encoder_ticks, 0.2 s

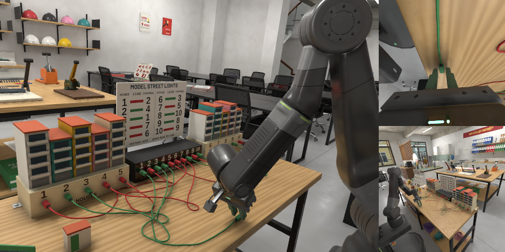R joints -34 34 117 -33 51 147, 395 48 25, 2 -50 -86, 100 6 -1, 20. Torso joints 323. Base. Camera 50 663 466, 66 -71 -26, -71 -70 8
1657,2432,3378,1672,2633,3721,20,323,0,0,2048

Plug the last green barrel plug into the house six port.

1658,2443,3383,1663,2617,3732,20,323,0,0,2048
